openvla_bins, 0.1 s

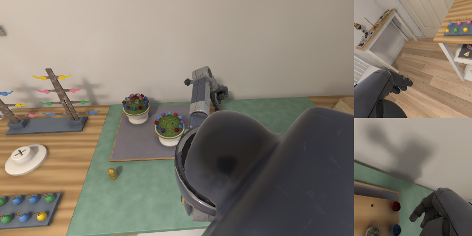R 212 -74 892, 29 81 52, 53 -58 61, 17, tips 15 24 124, 15 69 126, 7 44 74, -9 40 66, -22 39 59. L -559 437 35, 0 73 68, 87 34 -36, 96, tips 15 12 123, 21 -106 124, 4 -106 125, -13 -107 122, -28 -104 102. Base. Head -60 43. Camera 638, 0 -73 -68

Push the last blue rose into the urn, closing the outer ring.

128 128 128 128 128 129 45 128 128 128 128 128 128 128 128 128 128 128 128 128 128 128 128 128 128 128 128 128 255 128 128 128 128 128 128 128 128 128 128 128 128 128 128 128 128 128 128 128 128
